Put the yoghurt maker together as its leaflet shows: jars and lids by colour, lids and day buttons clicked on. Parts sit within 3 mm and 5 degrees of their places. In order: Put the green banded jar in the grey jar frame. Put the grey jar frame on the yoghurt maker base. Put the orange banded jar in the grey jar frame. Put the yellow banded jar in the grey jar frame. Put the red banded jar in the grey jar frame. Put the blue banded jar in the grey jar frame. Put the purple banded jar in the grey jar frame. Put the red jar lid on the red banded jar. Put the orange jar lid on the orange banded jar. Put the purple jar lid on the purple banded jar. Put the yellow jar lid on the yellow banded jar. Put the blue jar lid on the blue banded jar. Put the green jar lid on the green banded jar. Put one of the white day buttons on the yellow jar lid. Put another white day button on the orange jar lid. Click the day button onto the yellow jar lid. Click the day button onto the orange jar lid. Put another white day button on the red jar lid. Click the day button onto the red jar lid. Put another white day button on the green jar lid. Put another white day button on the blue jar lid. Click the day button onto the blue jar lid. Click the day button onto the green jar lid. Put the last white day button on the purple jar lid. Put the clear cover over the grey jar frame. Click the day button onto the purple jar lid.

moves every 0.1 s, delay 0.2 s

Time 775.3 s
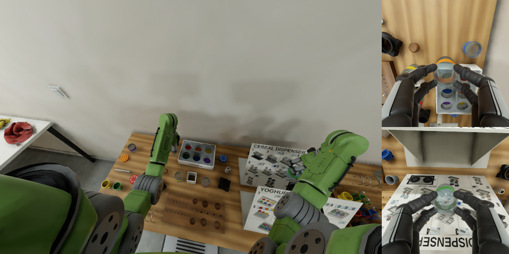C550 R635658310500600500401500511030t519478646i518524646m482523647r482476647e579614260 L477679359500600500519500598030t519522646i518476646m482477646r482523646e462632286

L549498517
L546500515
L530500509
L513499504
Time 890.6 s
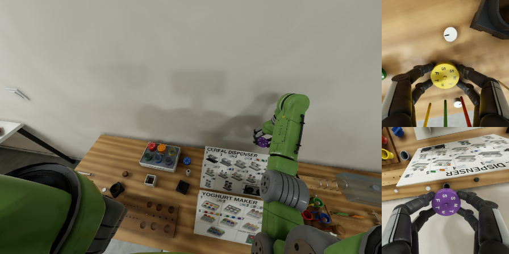C550 R595642343500600501404500529039t519474646i518529646m482529646r482474646e568604274 L354718285501600500590500457044t518529647i518469647m482468647r482530647e426646260

Ri505457480m505456478r505541480 Lt500483494i500524492m500524493r500477492
Ri505457480m505456478r505541480 Lt500472489i500540483m500539484r500462483
Ri505457479m505456478r505541480 Lt500468486i500545478m500544479r500456478
Ri505457479m505456478r505541480 L500497499i500543479
Ri505457480m505456478r505541480 L500493499
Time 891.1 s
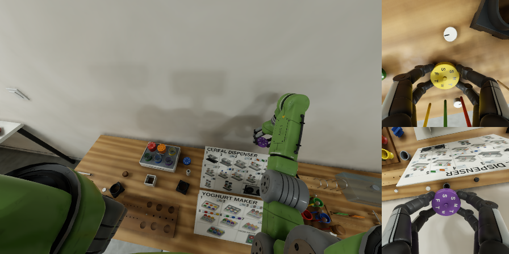C550 R595642343500600501404500529039t519474646i518529646m482529646r482474646e568604274 L354719285501600500590500457038t519526646i518472646m482470646r482528646e426646260

Ri505457480m505456478r505541480 L501486500500501500500t499471487
Ri505457480m505456478r505541480 L503479503500503500500
Ri505457479m505456478r505541480 L506473508500505500500
Ri505457479m505456478r505541480 L511467514500508500500
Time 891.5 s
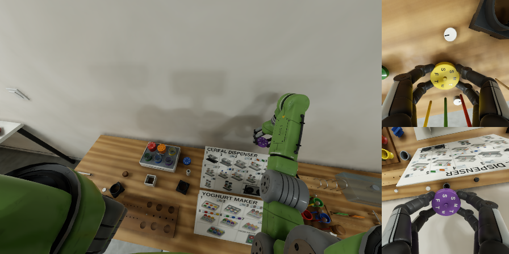C550 R595642343500600501404500529039t519474646i518529646m482529646r482474646e568604274 L354715285501600500590500456037t519525646i518472646m482471646r482527646e427646260

Ri505457480m505456478r505541480 L516464521500511500500
Ri505457480m505456478r505541480 L520462527500513500500
Ri505457480m505456478r505541480 L524462531500514499500
Ri505457479m505456478r505541480 L528466534500514499500
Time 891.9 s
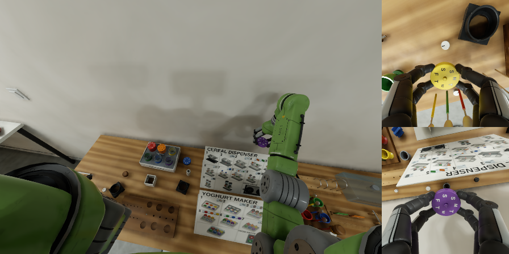C550 R595642343500600501404500529039t519474646i518529646m482529646r482474646e568604274 L359701292500600500583501445037t520525646i518472646m482471646r482527646e430646262

Ri505457479m505456478r505541480 L530471537500514499500
Ri505457480m505456478r505541480 L533477538500514499500
Ri505457480m505456478r505541480 L536482539500514499500
Ri505457480m505456478r505541480 L539487538500514499500
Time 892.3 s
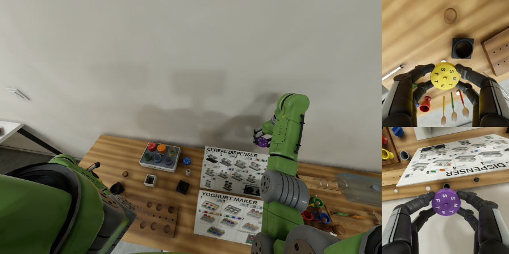C550 R595642343500600501404500529039t519474646i518529646m482529646r482474646e568604274 L370688307500600500571500429037t520525646i518472646m482471646r482527646e432646266

Ri505457479m505456478r505541480 L541490538500514499500
Ri505457479m505456478r505541480 L543493536500514499500
Ri505457480m505456478r505541480 L544496534501514499500
Ri505457480m505456478r505541480 L545497532501513499500
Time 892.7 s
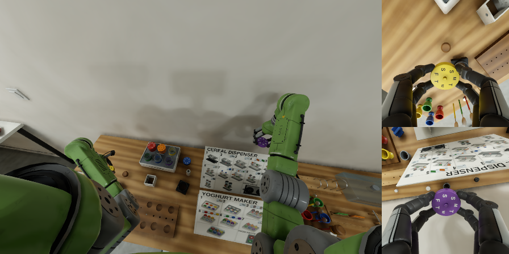C550 R595642343500600501404500529039t519474646i518529646m482529646r482474646e568604274 L384683321500600500557500418037t520525646i518472646m482471646r482527646e435645269

Ri505457480m505456478r505541480 L546498530501513499500
Ri505457479m505456478r505541480 L548499528500514499500
Ri505457479m505456478r505541480 L549500527500514499500
Ri505457480m505456478r505541480 L549500526501514499500
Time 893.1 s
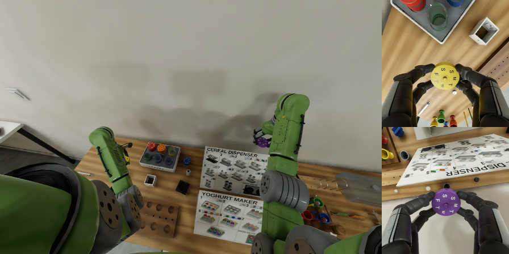C550 R595642343500600501404500529039t519474646i518529646m482529646r482474646e568604274 L402682335500600500540500409037t520525646i518472646m482471646r482527646e440645273

Ri505457480m505456478r505541480 L550501524501514499500
Ri505457480m505456478r505541480 L550502523501514500500i501543479m501542480r501458479
Ri505457479m505456478r505541480 L551502522501513500500i501543479m501542480r501458479
Ri505457479m505456478r505541480 L551502521501513499500i501543479m501542480r501458479
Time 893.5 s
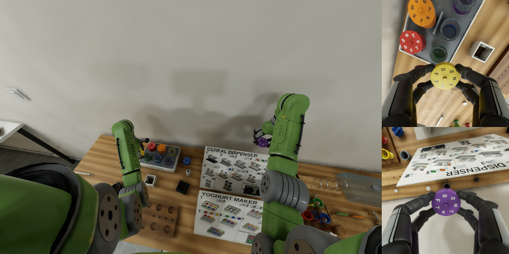C550 R595642342500600501404500529039t519474646i518529646m482529646r482474646e568604274 L423683346500600500521499402037t520525646i518472646m482471646r482527646e445645277

Ri505457480m505456478r505541480 L551503520500514499500i501542479m501542480r501458479
Ri505457480m505456478r505541480 L552505518500514499500i501542479m501542480r501458479
Ri505457480m505456478r505541480 L543504514501511499500i501543479m502542480r501458479
Ri505457479m505456478r505541480 L524502507501506499500i502543479m502542480r502458479
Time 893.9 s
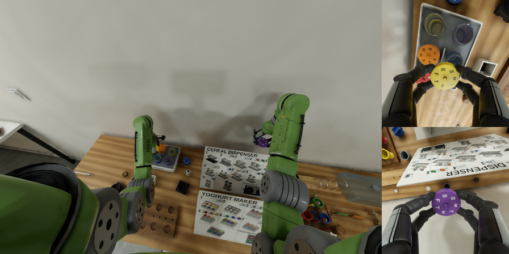C550 R595642342500600501404500529039t519474646i518529646m482529646r482474646e567604274 L447685357500600499499499400037t520525645i518472646m482471646r482527646e453643284

Ri505457479m505456478r505541480 L510500503501503499500t498471488i502543479m502542480r502458479
Ri505457479m505456478r505541480 L508500502501503499500i502543479m502542480r502458479
Ri505457480m505456478r505541480 L516502504500505500500i502543479m502542480r502458479
Ri505457480m505456478r505541480 L527504506500507500500i502543479m502542480r502458479
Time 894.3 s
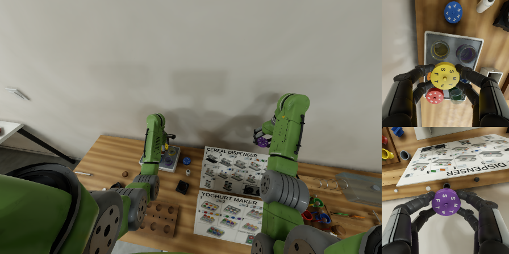C550 R595642342500600501404500529039t519474646i518529646m482529646r482474646e567604274 L456686360500600500490500401037t519525646i518472646m482471646r482527646e455643285

Ri505457480m505456478r505541480 L528504506501507500500i502543479m502542480r502458479
Ri505457479m505456478r505541480 L517502503i502543479m502542480r502458479
Ri505457479m505456478r505540480 L505500500i502543479m502542480r502458479
Ri505457479m505456478r505540480 L499499499500500499500i502543479m502542480r502458479
